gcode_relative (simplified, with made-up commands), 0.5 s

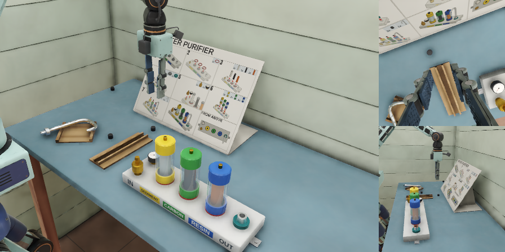R 530 -98 1019, 0 0 -100, -8 -100 0, 35. Base. Camera -163 -768 1471, 68 52 -52, 63 -78 4

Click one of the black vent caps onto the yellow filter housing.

G91 G1 X17.6 Y28.3 Z-103.5 A0.2 B0.0 C29.4 S35.3
